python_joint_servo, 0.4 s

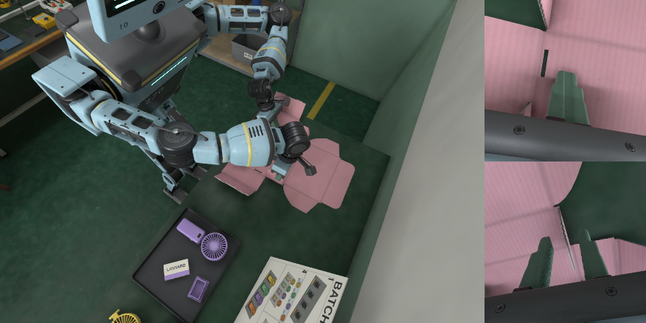R joints 121 -1 -93 44 -87 89 -136, 640 -20 867, -2 0 -100, 1 -100 0, 30. L joints 120 46 -109 122 46 -70 88, 522 192 798, 52 0 -86, -1 -100 -1, 0. Torso joints 353. Base. Camera 723 -425 1596, -26 44 -86, 84 55 2
right.servo_j([2.113, -0.024, -1.626, 0.760, -1.519, 1.550, -2.372])
right.gripper.move(0.030)
left.servo_j([2.093, 0.801, -1.911, 2.128, 0.802, -1.217, 1.531])
left.gripper.move(0.000)
torso.move(0.353)
base.move(0.000, 0.000, 0.000)

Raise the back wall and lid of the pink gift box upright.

right.servo_j([2.101, -0.035, -1.631, 0.738, -1.529, 1.530, -2.390])
left.servo_j([2.063, 0.806, -1.923, 2.128, 0.741, -1.198, 1.568])
